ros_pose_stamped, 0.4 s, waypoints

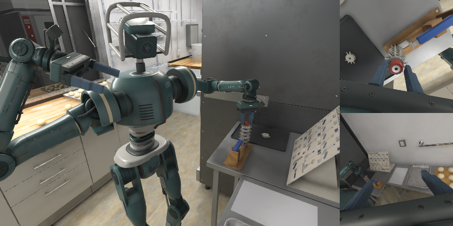R 230 -243 553, 67 64 -37, 67 -74 -8, 110. L 279 486 167, 0 -1 -100, -57 -82 1, 37. Base. Camera 721 -463 677, -68 60 -41, 68 73 -5
right_pose: {position: {x: 0.2302, y: -0.2430, z: 0.5530}, orientation: {x: -0.780, y: -0.274, z: -0.511, w: 0.234}}
right_gripper: {position: 0.1100}
left_pose: {position: {x: 0.2787, y: 0.4863, z: 0.1668}, orientation: {x: 0.954, y: -0.299, z: 0.004, w: 0.006}}
left_gripper: {position: 0.0374}
base: {forward: 0.0000, left: 0.0000, turn_left: 0.000}

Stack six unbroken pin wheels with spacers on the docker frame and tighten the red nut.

right_pose: {position: {x: 0.2301, y: -0.2430, z: 0.5528}, orientation: {x: -0.780, y: -0.274, z: -0.511, w: 0.234}}
left_pose: {position: {x: 0.2785, y: 0.4863, z: 0.1666}, orientation: {x: 0.993, y: 0.119, z: 0.004, w: 0.007}}
base: {forward: -0.0001, left: 0.0000, turn_left: 0.000}
